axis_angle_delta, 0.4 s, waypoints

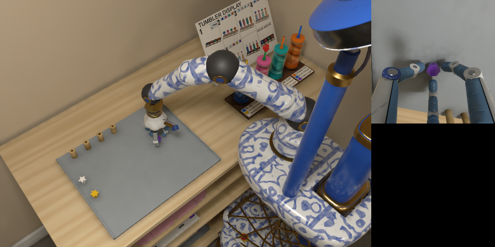R 460 314 892, 0 0 -100, 19 98 0, 37, tips 0 -26 147, 22 13 146, -23 13 146. Base. Camera -294 767 2084, 48 -38 -79, -64 -77 -2

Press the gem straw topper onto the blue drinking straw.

position: 0.0 0.0 -1.0; rotation: 0.22 -0.25 0.94 0.3; thumb: 0.0 0.0 -0.1; index: 0.0 0.0 -0.1; middle: -0.1 0.0 0.0
